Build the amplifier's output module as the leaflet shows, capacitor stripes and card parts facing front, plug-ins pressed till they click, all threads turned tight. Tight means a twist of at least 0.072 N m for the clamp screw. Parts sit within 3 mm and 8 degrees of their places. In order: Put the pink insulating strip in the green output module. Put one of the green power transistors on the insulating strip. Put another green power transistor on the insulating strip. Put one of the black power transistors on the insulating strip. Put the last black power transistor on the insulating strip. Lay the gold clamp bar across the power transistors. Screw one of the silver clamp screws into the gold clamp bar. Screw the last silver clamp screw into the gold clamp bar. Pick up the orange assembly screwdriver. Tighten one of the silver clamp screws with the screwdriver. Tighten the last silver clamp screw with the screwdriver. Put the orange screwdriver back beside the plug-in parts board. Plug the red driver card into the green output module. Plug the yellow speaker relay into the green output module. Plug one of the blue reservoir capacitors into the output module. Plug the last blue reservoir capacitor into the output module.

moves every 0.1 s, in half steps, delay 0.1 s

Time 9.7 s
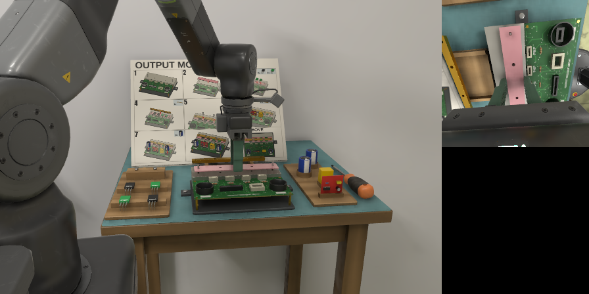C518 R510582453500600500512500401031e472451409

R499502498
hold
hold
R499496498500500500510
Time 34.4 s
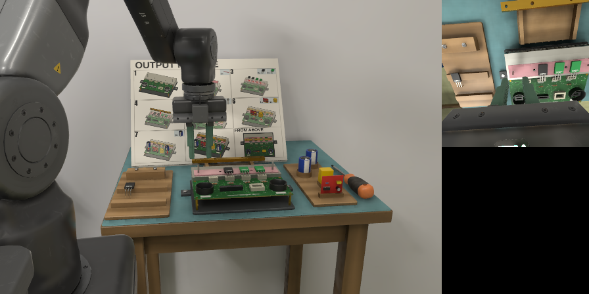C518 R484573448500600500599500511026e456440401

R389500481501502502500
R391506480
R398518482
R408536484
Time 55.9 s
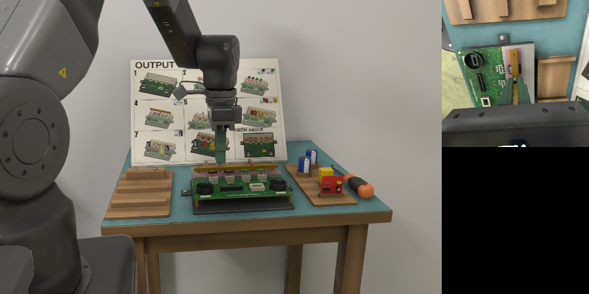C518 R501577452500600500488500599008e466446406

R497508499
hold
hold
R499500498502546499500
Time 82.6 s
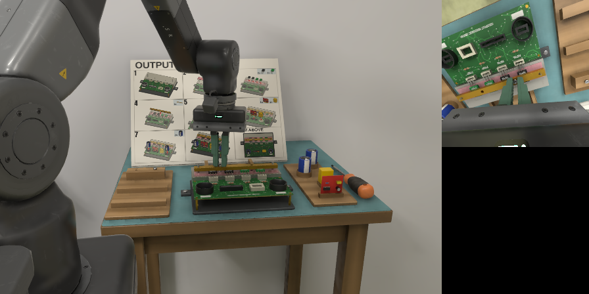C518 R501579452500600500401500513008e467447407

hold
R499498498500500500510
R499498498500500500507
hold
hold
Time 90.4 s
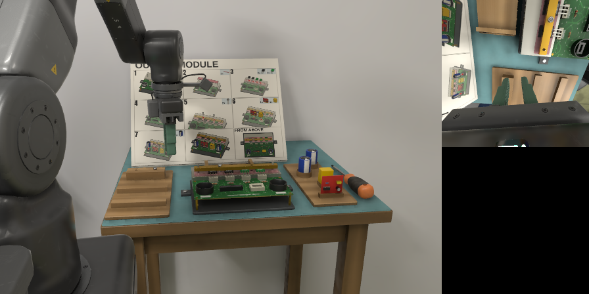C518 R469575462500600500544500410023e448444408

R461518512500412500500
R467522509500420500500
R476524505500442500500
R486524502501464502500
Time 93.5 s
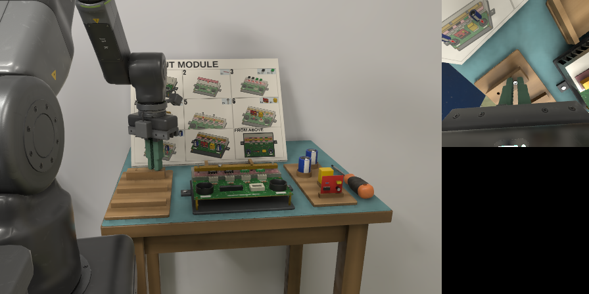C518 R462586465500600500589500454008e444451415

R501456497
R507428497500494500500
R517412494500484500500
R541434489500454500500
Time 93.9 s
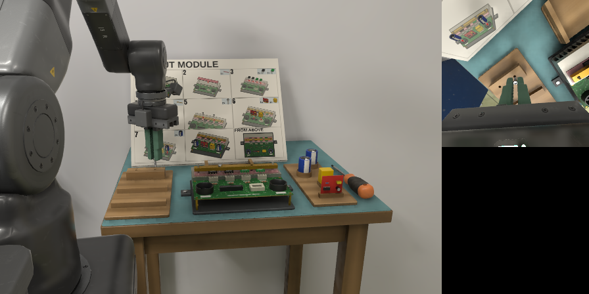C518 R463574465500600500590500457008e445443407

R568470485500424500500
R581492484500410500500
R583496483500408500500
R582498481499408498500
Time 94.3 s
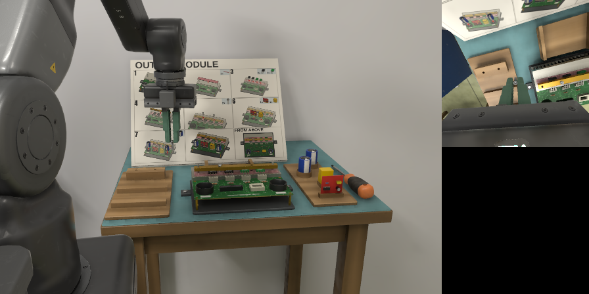C518 R477568462499600500599501511008e453442404

R582500481499408498500
R582500481500406500500
R582498481502406499500
R582498481502408499500
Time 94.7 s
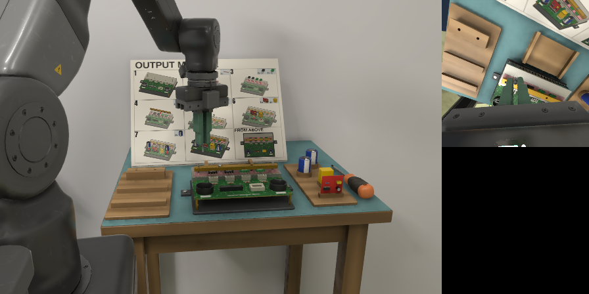C518 R495568459499600500569501572008e463443403

R580498482499408498500
R576502484499410498500
R570508485502418499500
R551518487502442499500
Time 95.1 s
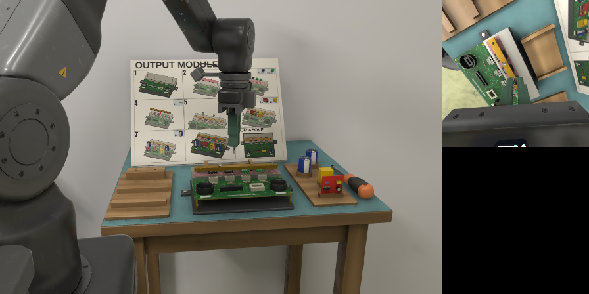C518 R512569455500600500510500600008e472446404

R532524492500468500500
R514516496
R503506496502496499500
hold
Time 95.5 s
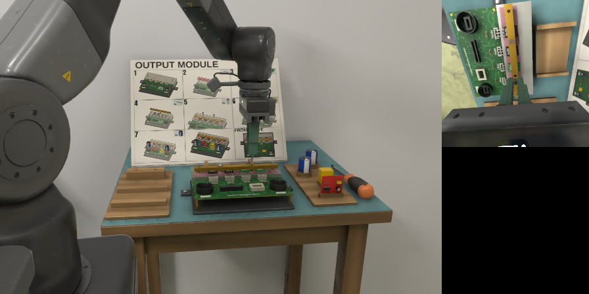C518 R519573454499600500489500599008e475449405

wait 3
R497498499
hold
R497498499
hold
hold
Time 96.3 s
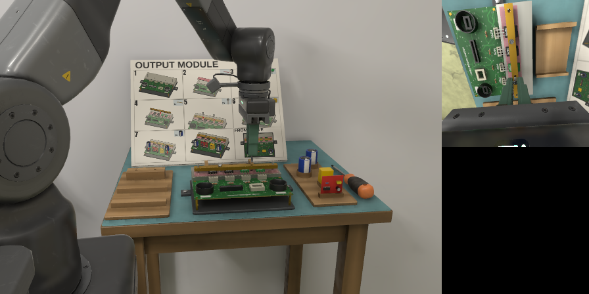C518 R518573454500600501488499599008e475448405

R499500498
R499504498
R499506498
R499508498
R499514498
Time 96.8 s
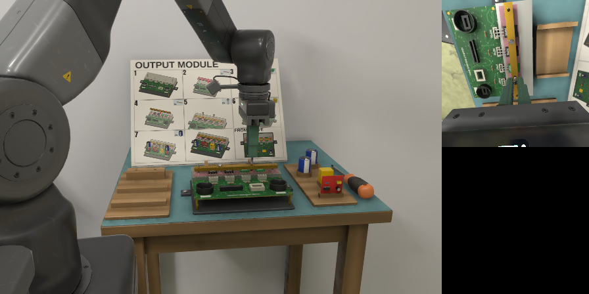C518 R519574454500600501488499599008e475449406

R499518498
R496516497
R496512497
R499506498
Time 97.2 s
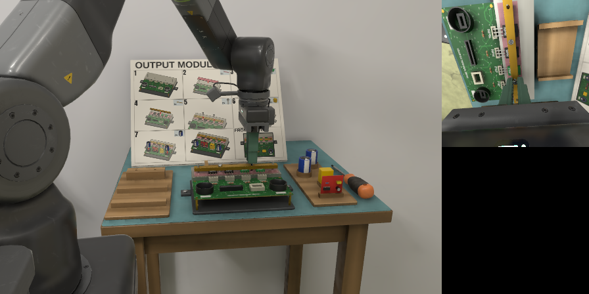C518 R518578454500600500488500599008e476451408

R500502500
hold
hold
R500500500499544498500
R500500500499588498500
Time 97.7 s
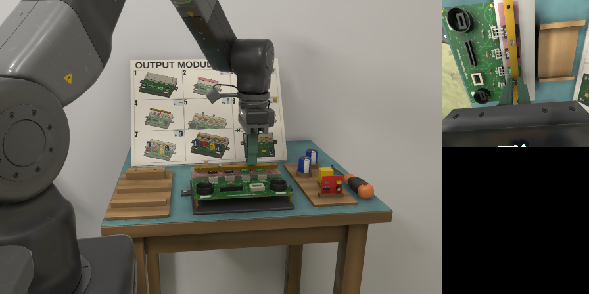C518 R518578454500600500492500600008e476451408

R500500500500604500500
R500500500500606500500
R500500500500606500500
R499498498502606499500
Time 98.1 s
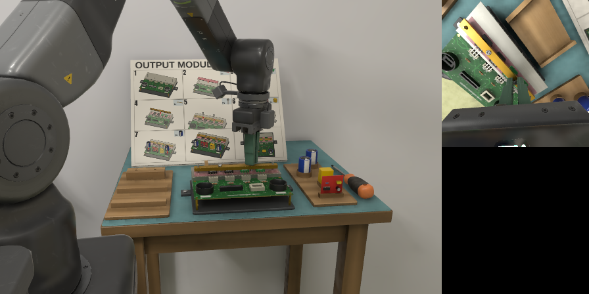C518 R518578454500600500563500578008e476451408

R499498498501606497500
R499498498500606500500
R499498498500604500500
R499498498500604500500
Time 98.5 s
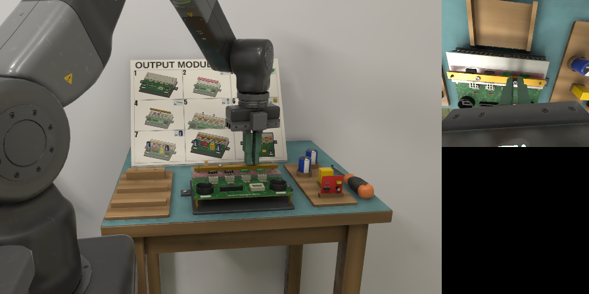C518 R519578454500600500599500511008e476451408

R499498498500604500500
R497498499500606500500
R497498499500606500500
R497498499500604500500
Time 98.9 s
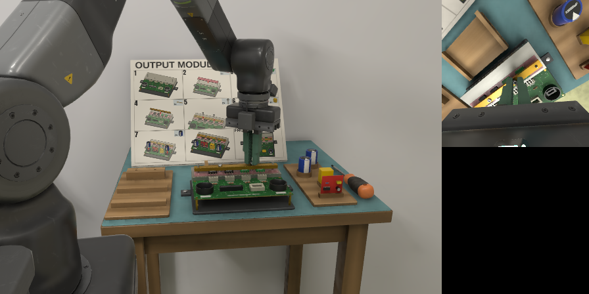C518 R519578454500600500578500438008e476451408

R497498499500604500500
R497498499500606500500
R497498499500606500500
R497498499502604499500
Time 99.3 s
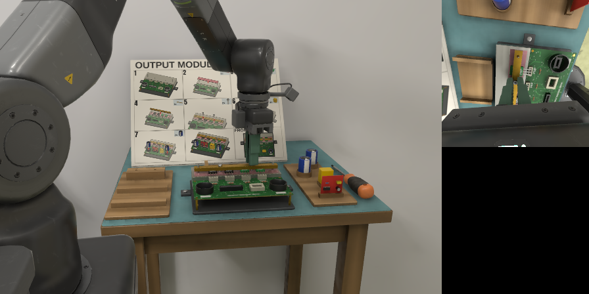C518 R519578454500600500511500401008e476451408

R497498499502604499500
R497498499500604500500
R496498502500606500500
R496498502502606499500
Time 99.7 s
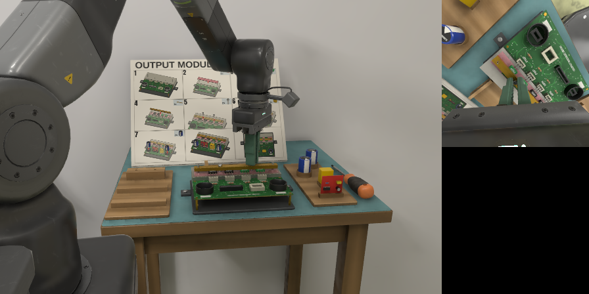C518 R519578454500600499439500421008e476451408

R496498502502604499500
R498498501502604499500
R498498501502606499500
R498498501502598499500
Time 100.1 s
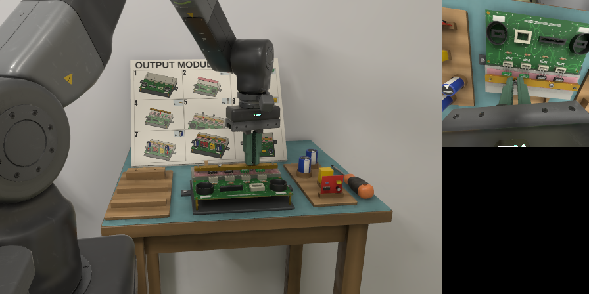C518 R519578454500600500400500498008e476451408

R498498501502562499500
hold
hold
hold
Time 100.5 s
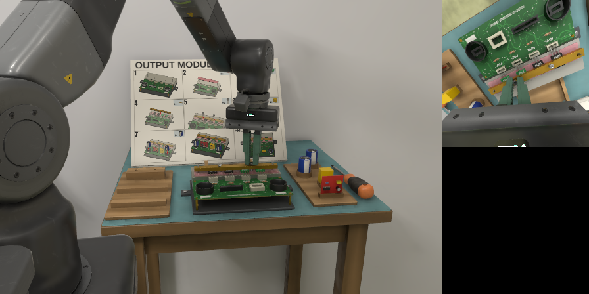C518 R518578454500600500403500525008e476451408

R498498501500500500510
R498498501500500500507
hold
hold
hold
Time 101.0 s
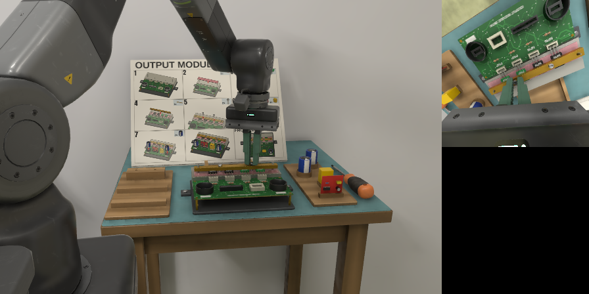C518 R518578454500600499403500525018e476451408

hold
R499498498502474499500
R499498498500430500500
R499498498500400500500
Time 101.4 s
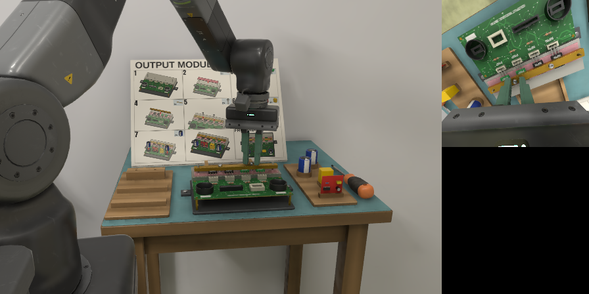C518 R518578454500600500400500502015e476451408

R499498498501390502500
R499498498501388502500
R499498498500388500500
R497498499500388500500
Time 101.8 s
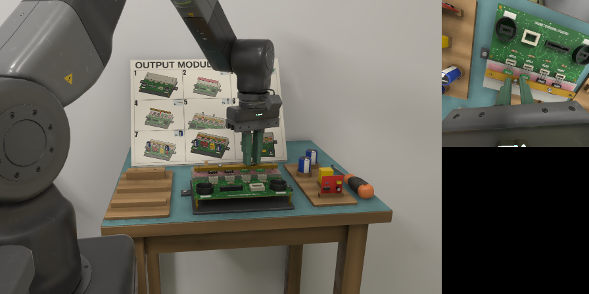C518 R519578454500600500424500435015e476451408

R497498499500388500500
R499498498500388500500
R498498496500388500500
R498498496500388500500
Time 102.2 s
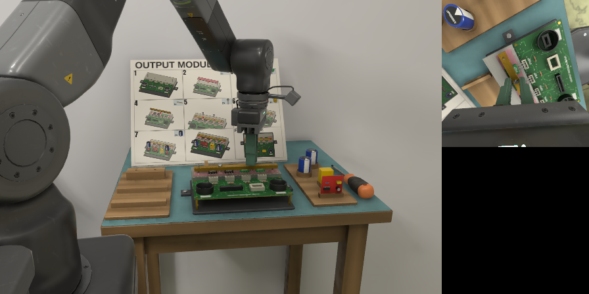C518 R518578454500600500497500400015e476451408

R499498498500388500500
R499498498500388500500
R499498498501388502500
R499498498500388500500
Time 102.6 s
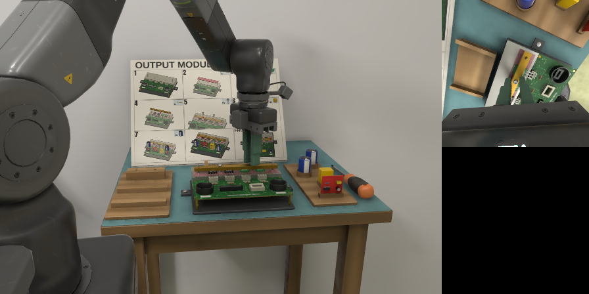C518 R518578454500600500572500430015e476451408

R499498498500388500500
R497498499500388500500
R499498498500388500500
R499498498500388500500
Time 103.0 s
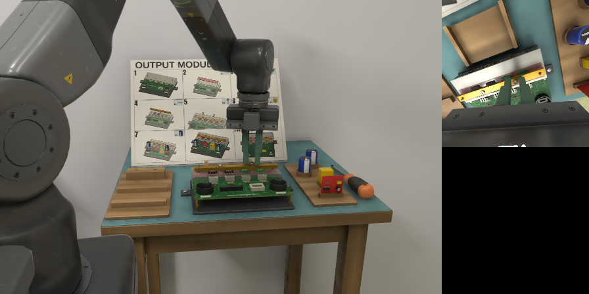C518 R519578454500600500600500506015e476451408

R499498498500388500500
R499498498500388500500
R496498497500388500500
R496498497500388500500
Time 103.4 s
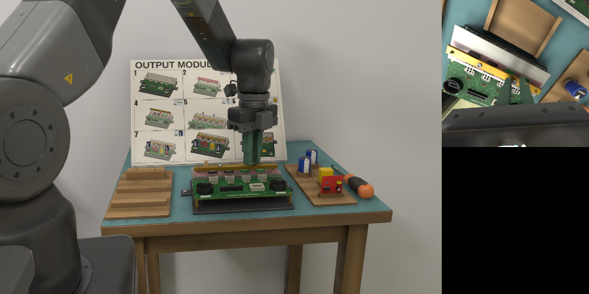C518 R518578454500600500554500584015e476451408

R499498498500388500500
R499498498500388500500
R499498498501388502500
R499496498501388502500
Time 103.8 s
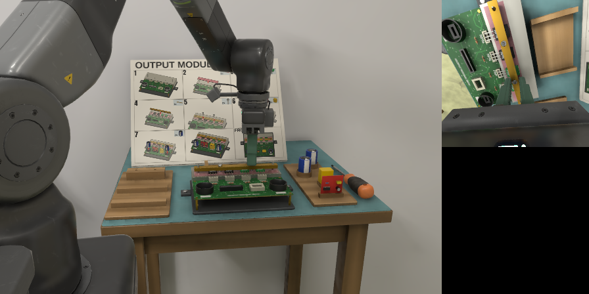C518 R518578454500600499484501599015e476451408

R499498498502388499500
R498498496502412499500
R498498496500456500500
R499498498
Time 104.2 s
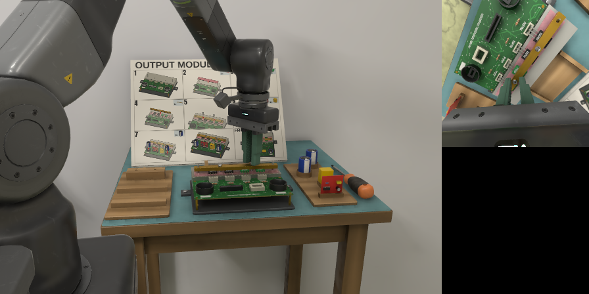C518 R518578454500600500423500564015e476451408

hold
hold
R499498498500500500486
hold
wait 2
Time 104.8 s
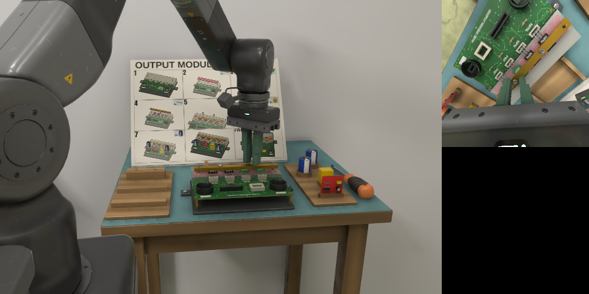C518 R519578454500600500423500564015e476451408

hold
R497498499
R497498499502526499500
R497498499502570499500
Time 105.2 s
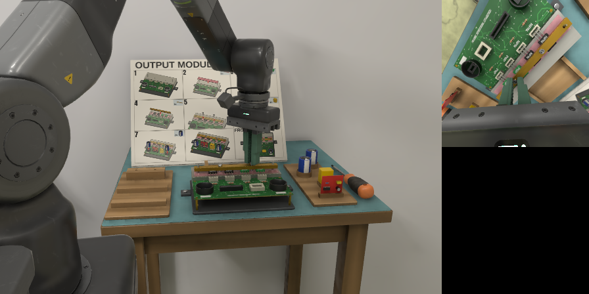C518 R519578454500600500428500569008e476451408

R497498499500600500500
R497498499500612500500
R497498499500614500500
R497498499500612500500
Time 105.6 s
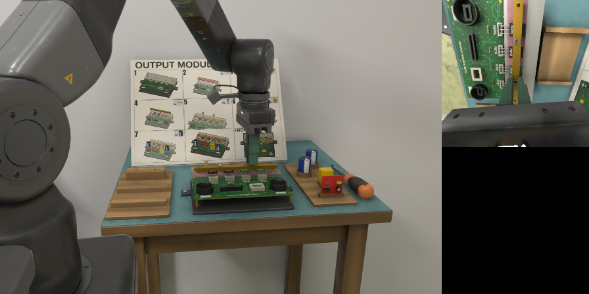C518 R519578454500600500497500600008e476451408

R497498499500612500500
R497498499502614499500
R498498501502614499500
R498498501500614500500
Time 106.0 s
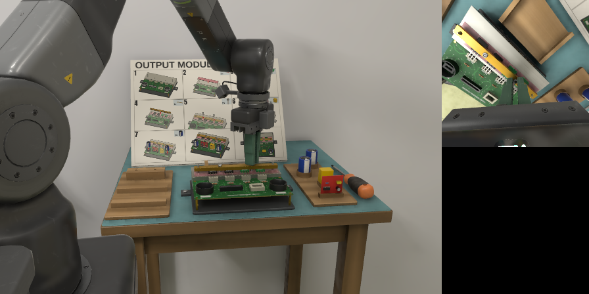C518 R519578454500600500572500569008e476451408

R498498501500614500500
R498498501502612499500
R498498501502612499500
R498498501502614499500
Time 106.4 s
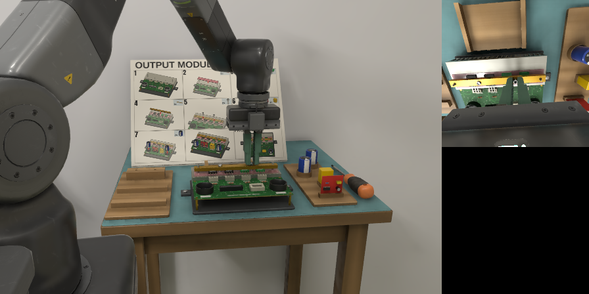C518 R519578454500600500600500494008e476451408

R498498501502614499500
R498498501502612499500
R498498501500612500500
R498498501500614500500
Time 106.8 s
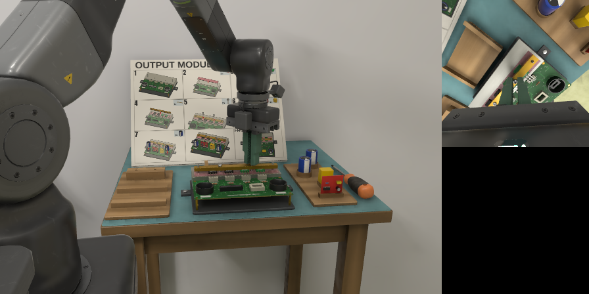C518 R518578454500600499562499422008e476451408

R498498501502614499500
R500498500502614499500
R500498500502612499500
R500498500502612499500
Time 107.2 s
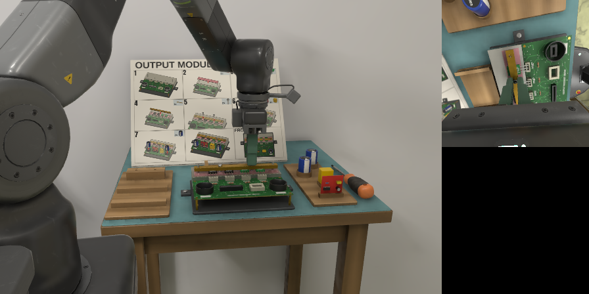C518 R518578454500600500483500401008e476451408

R500498500502612499500
R500498500502612499500
R500498500500612500500
R499498498500612500500
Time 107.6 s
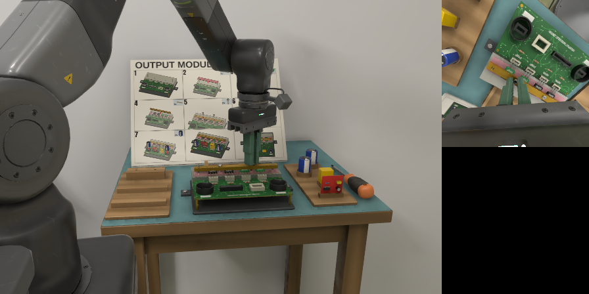C518 R518578454499600500411499455008e477452408

R499498498499612498500
R499498498499612498500
R497498499501586497500
R497498499502542499500
